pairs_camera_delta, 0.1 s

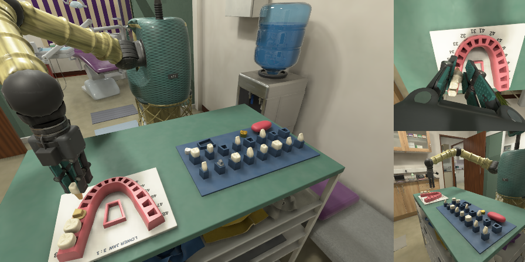R -299 125 482, 1 84 54, 100 -3 3, 22. Base. Camera 478, -2 -84 -54

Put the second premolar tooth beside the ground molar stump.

position x=+0 y=+17 z=+10 grip=-7 | base forward=+0 left=+0 turn_left=+0.0
